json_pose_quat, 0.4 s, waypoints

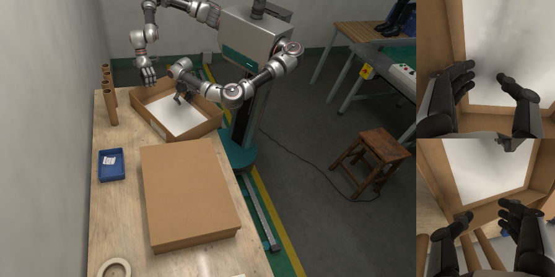R 572 -258 163, 17 45 -87, 6 88 47, 46, tips 0 -32 145, 23 31 146, 0 31 146, -23 31 146. L 422 -130 46, -2 0 -100, 100 -8 -2, 40, tips 0 30 144, 23 -28 146, 0 -28 146, -23 -28 146. Base. Camera 1226 753 1022, -53 -43 -73, -70 71 9
{"right": {"position": [0.572, -0.258, 0.163], "rotation": [0.075, 0.050, 0.967, 0.239], "gripper": 0.046, "thumb": [0.000, -0.032, 0.145], "index": [0.023, 0.031, 0.146], "middle": [0.000, 0.031, 0.146], "ring": [-0.023, 0.031, 0.146]}, "left": {"position": [0.422, -0.130, 0.046], "rotation": [0.005, -0.735, -0.678, 0.006], "gripper": 0.040, "thumb": [0.000, 0.030, 0.144], "index": [0.023, -0.028, 0.146], "middle": [0.000, -0.028, 0.146], "ring": [-0.023, -0.028, 0.146]}, "base": [0.000, 0.000, 0.000]}

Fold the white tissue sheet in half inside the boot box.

{"right": {"position": [0.572, -0.258, 0.164], "rotation": [0.076, 0.052, 0.966, 0.240], "thumb": [0.000, -0.033, 0.145], "index": [0.023, 0.030, 0.147], "middle": [0.000, 0.030, 0.147], "ring": [-0.023, 0.030, 0.147]}, "left": {"position": [0.422, -0.130, 0.022], "rotation": [0.003, -0.732, -0.681, 0.003]}, "base": [0.000, 0.000, 0.001]}
